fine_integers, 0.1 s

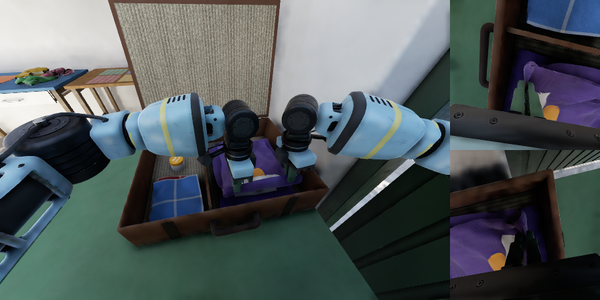R 504 -200 918, -7 -15 -99, -98 -19 9, 7. L 468 -33 918, -10 -2 -100, 98 20 -10, 4. Base. Head 0 41. Camera 210 0 1286, 75 0 -66, 0 -100 0
50375,-19973,91819,23128,-18876,622,727,46751,-3279,91756,-19460,-23842,1161,384,0,0,0,1,7209

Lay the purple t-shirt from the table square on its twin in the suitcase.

49970,-20076,90597,23354,-19023,955,475,46356,-3340,90546,-19616,-24040,777,153,-1,-2,1,1,7192
